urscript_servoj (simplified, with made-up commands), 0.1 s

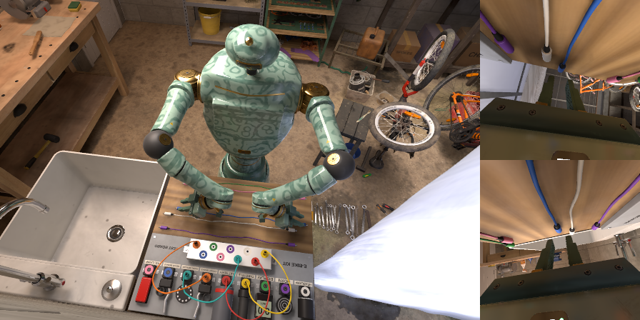R joints 105 7 -132 93 133 -126 36, 449 -216 43, 0 -79 -61, 100 1 0, 23. L joints 105 16 -132 98 128 -126 37, 445 261 44, -1 79 -61, -100 -1 0, 23. Torso joints 319. Base. Camera 823 40 997, -55 -5 -83, -13 99 3
right: servoj([1.8320, 0.1292, -2.3093, 1.6196, 2.3197, -2.1906, 0.6314])
right: rq_move(201)
left: servoj([1.8360, 0.2788, -2.3041, 1.7185, 2.2404, -2.2067, 0.6381])
left: rq_move(201)
set_torso([0.319])
set_base([0.000, 0.000, 0.0000])

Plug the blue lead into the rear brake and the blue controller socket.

right: servoj([1.8042, 0.1421, -2.2867, 1.6103, 2.3052, -2.2155, 0.6460])
left: servoj([1.8193, 0.2810, -2.3001, 1.7093, 2.2215, -2.2003, 0.6349])
set_base([0.000, 0.000, -0.0001])
